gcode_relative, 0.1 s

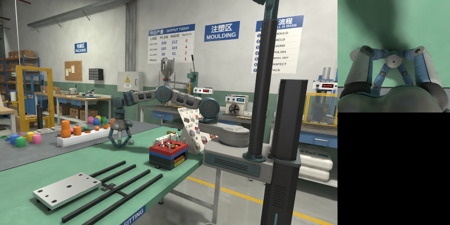R 719 172 827, 0 0 -100, 70 71 0, 37, tips 0 -28 156, 28 0 157, 0 28 157, -28 0 157. Base. Camera -150 972 1207, 53 -83 -15, -84 -54 5

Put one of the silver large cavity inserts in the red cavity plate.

G91 G1 X-7.0 Y0.5 Z9.4 A0.0 B0.0 C0.0 S22.5
M100 (ring) 0.2 0.0 -1.2
